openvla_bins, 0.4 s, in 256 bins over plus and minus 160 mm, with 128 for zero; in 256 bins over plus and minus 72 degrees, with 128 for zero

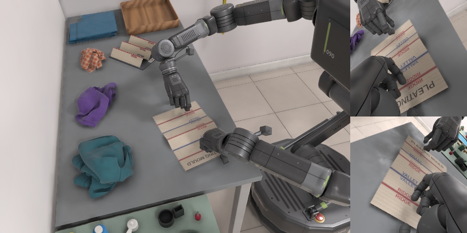R 29 -38 1105, 10 77 64, 40 56 -73, 25, tips 17 20 106, 16 76 108, 6 43 74, -10 40 66, -22 39 60. L 134 116 945, 1 62 78, 46 69 -56, 26, tips 17 -19 106, 16 -75 108, 6 -44 75, -10 -40 66, -22 -39 60. Base. Camera 1505, -6 -70 -71

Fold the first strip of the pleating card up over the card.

126 104 107 123 142 142 68 128 128 128 128 128 128 128 128 128 128 128 128 128 128 128 127 111 108 131 109 109 68 128 128 128 128 128 128 128 128 128 128 128 128 128 128 128 128 128 128
